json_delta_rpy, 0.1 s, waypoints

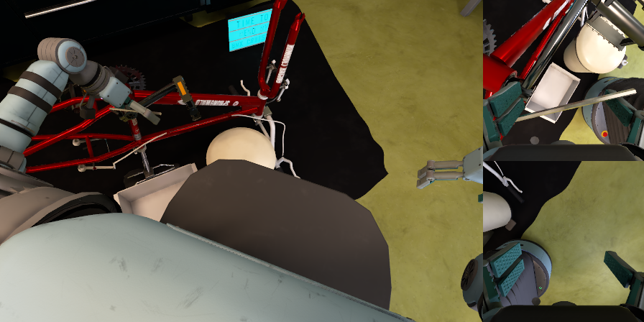R 429 -354 629, 0 0 -100, 0 -100 0, 120. L 376 425 614, 22 -23 -95, -23 -96 17, 120. Camera 78 22 1192, 40 15 -90, 35 -94 0

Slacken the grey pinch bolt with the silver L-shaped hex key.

{"right": {"position": {"x": 0.4, "y": 0.2, "z": 0.1}, "rotation": {"roll": 0.1, "pitch": 0.0, "yaw": 0.0}}, "left": {"position": {"x": 36.2, "y": 14.3, "z": 4.6}, "rotation": {"roll": -4.3, "pitch": 5.7, "yaw": 23.9}}}
